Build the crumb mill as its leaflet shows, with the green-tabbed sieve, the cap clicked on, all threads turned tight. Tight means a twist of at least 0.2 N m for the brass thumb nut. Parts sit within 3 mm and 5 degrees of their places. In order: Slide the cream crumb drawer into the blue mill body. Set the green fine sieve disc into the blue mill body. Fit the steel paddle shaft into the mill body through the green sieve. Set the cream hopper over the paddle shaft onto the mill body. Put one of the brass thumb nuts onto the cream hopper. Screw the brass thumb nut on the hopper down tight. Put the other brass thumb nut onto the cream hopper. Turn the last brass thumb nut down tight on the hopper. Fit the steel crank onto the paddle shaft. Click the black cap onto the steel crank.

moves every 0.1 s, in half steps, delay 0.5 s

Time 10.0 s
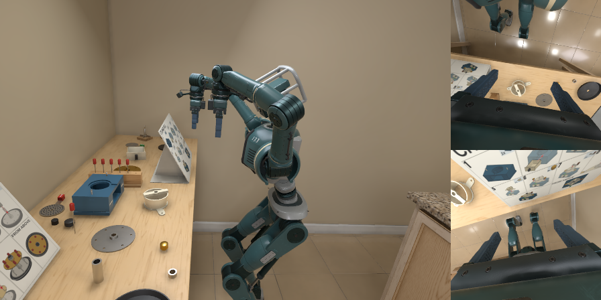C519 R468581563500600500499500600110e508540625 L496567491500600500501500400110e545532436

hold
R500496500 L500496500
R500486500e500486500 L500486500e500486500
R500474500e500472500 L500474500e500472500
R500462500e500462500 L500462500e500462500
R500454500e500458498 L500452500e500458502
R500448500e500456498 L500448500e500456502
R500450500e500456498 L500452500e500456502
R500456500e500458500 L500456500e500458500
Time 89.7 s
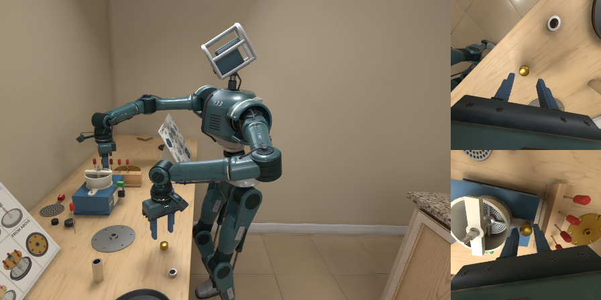C519 R380623507500600500427500568029e405562577 L458637422500600500425501434046e531566416

hold
R502500500500500500470
hold
hold
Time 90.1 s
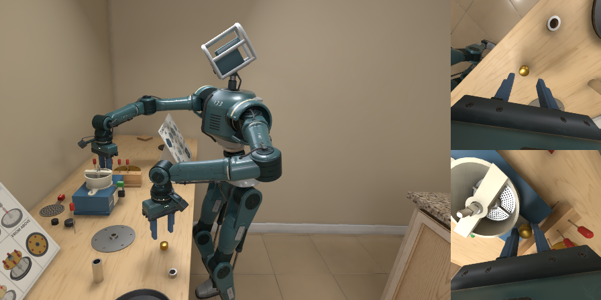C519 R379626506500600500414500551029e406563577 L458637422500600500425501434046e531566416

hold
R500500500500510500500
R500500500500550500500
R500500500500594500500
R500500500500616500500
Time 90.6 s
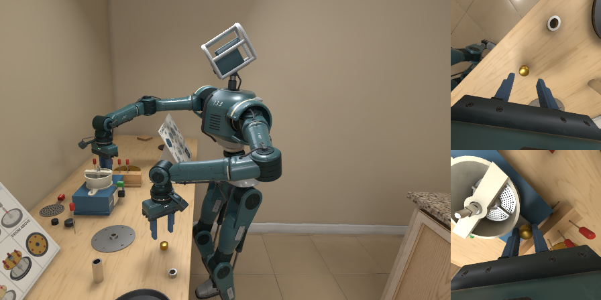C519 R380626506500600500414500551025e406563577 L458637422500600500425501434046e531566416

R500500500500620500500
R500500500500620500500
R500500500500620500500
R500502500498622500500
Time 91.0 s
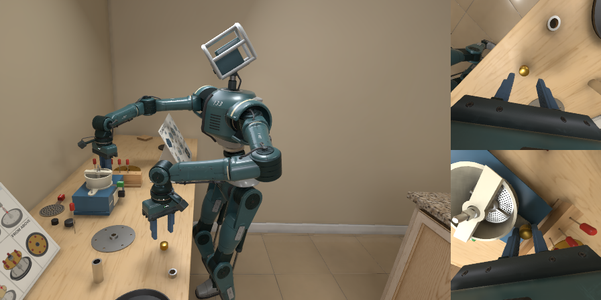C519 R380626506500600500429500571025e406563577 L458637422500600500425501434046e531566416

R500502498498622502500
R500502498500622502500
R500502498500620500500
R500502498498620500500
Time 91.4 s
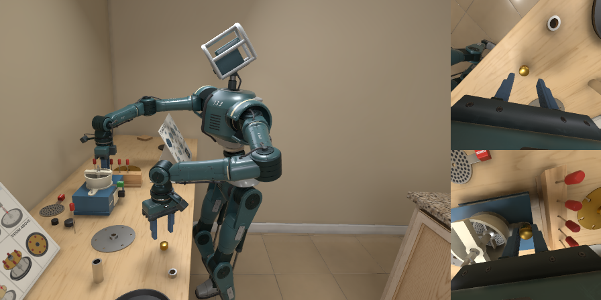C519 R380626507500600500509500600025e406564576 L458637422500600500425500434046e531566416

R498502498498622502500
R498502498498620502500
R498502498500620502500
R498502498500622502500
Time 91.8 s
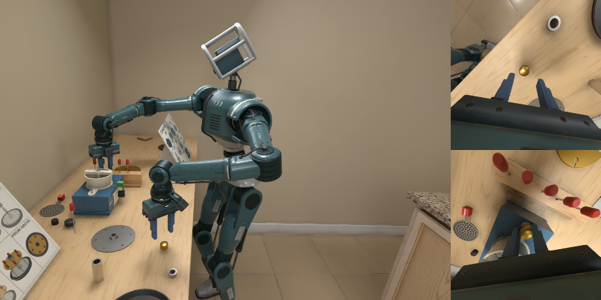C519 R380627507500600501583499555025e406564576 L458637422500600500425500434046e531566416

R498502498500622502500
R498502498500620502500
R498502498500620502500
R496502498500622502500
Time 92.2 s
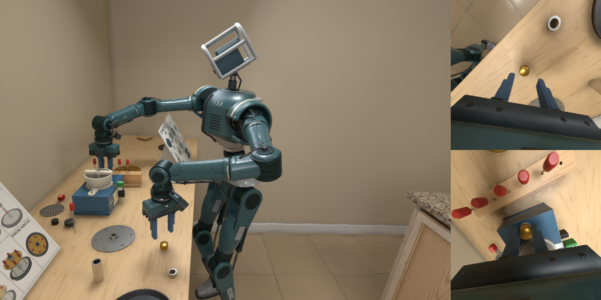C519 R380627507501600500595500470025e406565577 L458637422500600500425500434046e531566416

R496502498500620502500
R496502498500620502500
R496502500500622502500
R496502500500622502500e500496500
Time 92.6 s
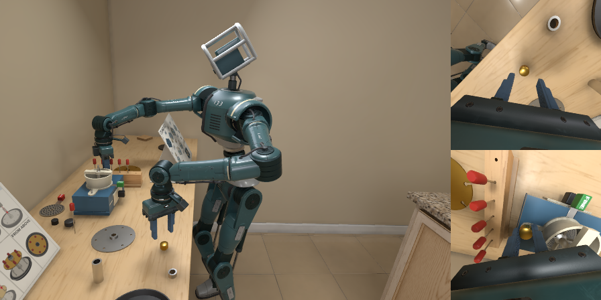C519 R380627507501600500536500407025e406566577 L458637422500600500425500434046e531566416

R498502500500620502500
R498502500500620502500
R498502500500612502510
R498502500500572502505
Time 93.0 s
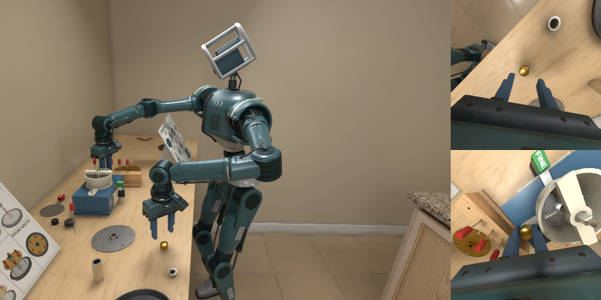C519 R380627507501600500450500413025e406567577 L459637422500600500425500434046e531566416

hold
R500500500500504500500
R500498500
R500486500
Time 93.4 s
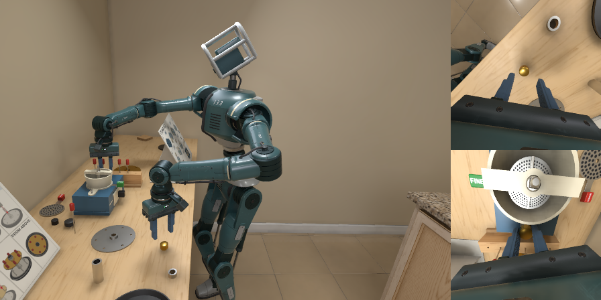C519 R380627506500600500401500484025e406567577 L458637422500600500425501434046e531565416

R500476500500490500500
R500482500500450500500
R500494500500406500500
R500500500500384500500
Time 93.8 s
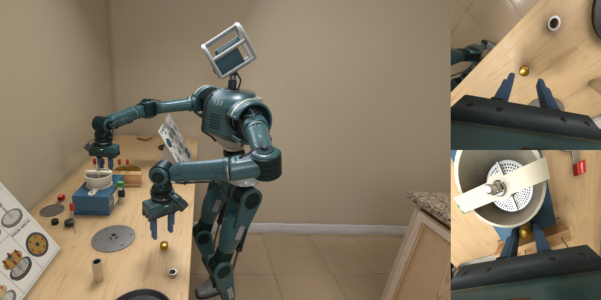C519 R380627507500600500400500506030e406567577 L458637422500600500425501434046e531565416

R500500500500380500500
R500500500502380500500
R500500500502380500500
R500500500500380498500
